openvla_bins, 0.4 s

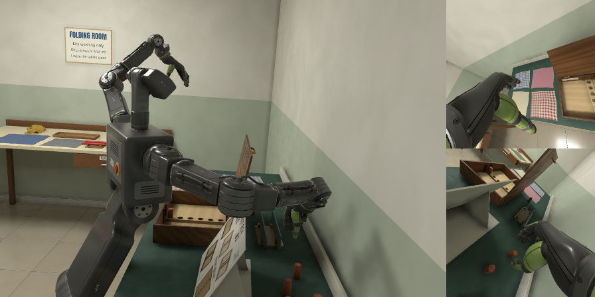R 231 280 1306, -10 95 28, -16 -29 94, 43, tips 15 18 125, 24 75 126, 6 76 125, -10 40 66, -21 39 60. L -232 -319 1909, -6 97 23, -88 5 -48, 96, tips 15 12 123, 21 -106 124, 4 -106 125, -13 -107 122, -28 -104 102. Base. Camera 777, 6 -97 -23

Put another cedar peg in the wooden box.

125 174 131 126 125 124 114 128 128 128 128 128 128 128 128 128 128 128 128 128 128 128 128 128 128 128 128 128 255 128 128 128 128 128 128 128 128 128 128 128 128 128 128 128 128 128 128
